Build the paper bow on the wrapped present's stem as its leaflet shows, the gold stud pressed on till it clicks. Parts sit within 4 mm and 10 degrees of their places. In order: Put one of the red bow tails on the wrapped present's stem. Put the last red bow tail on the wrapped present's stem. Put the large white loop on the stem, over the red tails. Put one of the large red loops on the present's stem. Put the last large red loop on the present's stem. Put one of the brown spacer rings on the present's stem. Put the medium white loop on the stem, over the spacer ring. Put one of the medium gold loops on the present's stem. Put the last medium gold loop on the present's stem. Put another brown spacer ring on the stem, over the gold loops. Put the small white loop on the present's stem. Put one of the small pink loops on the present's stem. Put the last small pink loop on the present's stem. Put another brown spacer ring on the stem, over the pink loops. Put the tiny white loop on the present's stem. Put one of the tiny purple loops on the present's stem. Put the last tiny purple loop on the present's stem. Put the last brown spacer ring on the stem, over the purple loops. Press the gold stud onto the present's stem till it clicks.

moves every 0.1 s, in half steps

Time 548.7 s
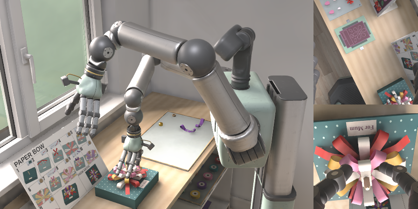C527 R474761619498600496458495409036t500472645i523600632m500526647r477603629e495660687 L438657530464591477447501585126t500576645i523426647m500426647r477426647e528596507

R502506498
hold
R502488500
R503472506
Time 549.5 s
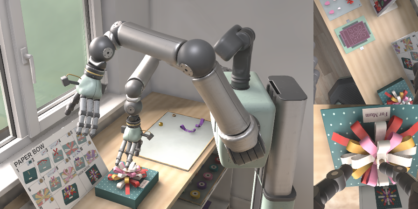C527 R473754632498600496458495409036t500472645i523600632m500526647r477603629e504656698 L438657530464591477447501585126t500576645i523426647m500426647r477426647e528596507

R501502625500504500500e581514578
R506506626500504502500e586520571
R512508625500504502500e587522561
R517512623500504500500
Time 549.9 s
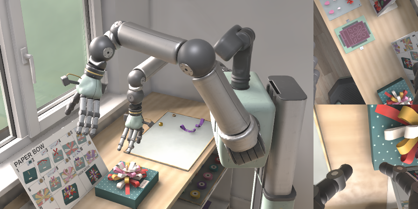C527 R474755660498600495456494411036t500472645i523600632m500526647r477603629e524660714 L438657531464591477447501585126t500576645i523426647m500426647r477426647e528596507

R525526618500506500500
R532542611502506502500
R538548609502504502500
R546544606502504502500
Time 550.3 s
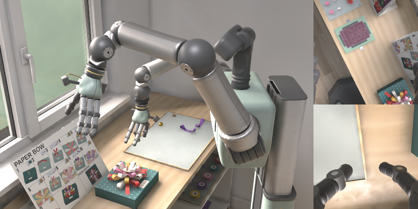C527 R480764685497600494452494412036t500472645i523600632m500526647r477603629e543668724 L438657531464591477447501585126t500576645i523426647m500426647r477426647e528596507

R556532605502504500500
R566518604502504500500
R575510602502506502500
R583504594500506502500e603526501
